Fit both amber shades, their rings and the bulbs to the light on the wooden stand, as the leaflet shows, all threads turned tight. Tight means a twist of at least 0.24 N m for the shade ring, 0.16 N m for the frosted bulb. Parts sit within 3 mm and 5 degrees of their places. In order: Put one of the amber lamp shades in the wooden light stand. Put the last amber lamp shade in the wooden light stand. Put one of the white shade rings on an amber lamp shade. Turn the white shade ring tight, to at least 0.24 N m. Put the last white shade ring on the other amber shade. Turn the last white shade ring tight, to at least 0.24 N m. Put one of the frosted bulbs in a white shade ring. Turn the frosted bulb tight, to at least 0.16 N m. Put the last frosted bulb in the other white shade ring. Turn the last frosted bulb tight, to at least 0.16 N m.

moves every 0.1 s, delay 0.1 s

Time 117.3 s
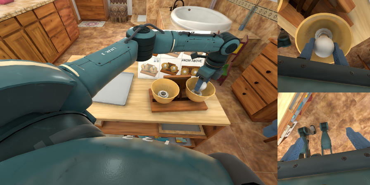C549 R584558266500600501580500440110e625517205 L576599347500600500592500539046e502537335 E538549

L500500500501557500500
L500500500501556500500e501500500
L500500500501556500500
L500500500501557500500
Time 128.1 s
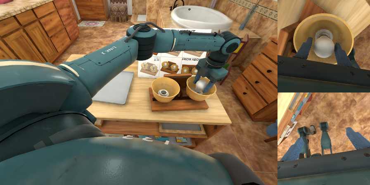C549 R584556266500600501580500440110e625516205 L576597347500600500556500417057e502536335 E538549

L500501500500443500500e498498500
L500501500500443499500
L500500500499443499500
L500500500499443500500
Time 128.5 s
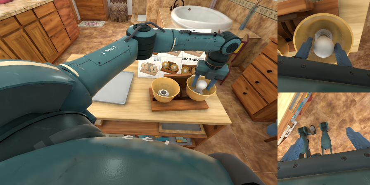C549 R584556266500600501580500440110e625516205 L576597347501600500599499484057e502536336 E538549

L500500500499443500500e501497500
L500500500500443500500
L500499500500443500500
L500500500499443500500
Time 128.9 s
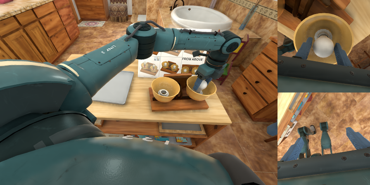C549 R584555266500600501580500440110e625516205 L576597347500600500572500569057e502535335 E538549

L500500500499443500500
L500500500500447500500e498498500
L500500500500466500500
L500500500500486500500
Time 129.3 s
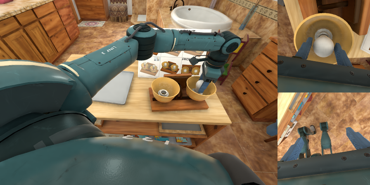C549 R584556266500600501580500440110e625516205 L576598347500600500520500598057e502536335 E538549

hold
hold
L500500500500502500485
L500500500500506500500
